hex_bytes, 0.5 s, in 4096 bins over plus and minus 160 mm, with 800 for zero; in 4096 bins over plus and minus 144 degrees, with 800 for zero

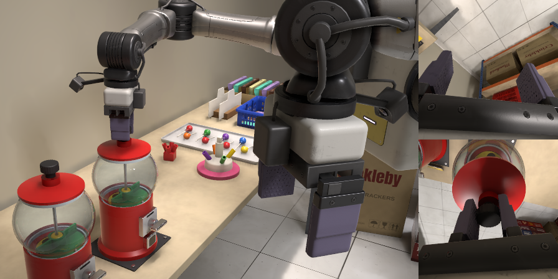R -174 358 914, -1 100 0, 4 0 100, 30. L 95 223 378, 0 100 0, 30 0 -95, 94. Base. Camera 649, 1 38 93, 100 -4 0

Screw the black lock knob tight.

8028108057F9802A2A920800800800800800800000800800800
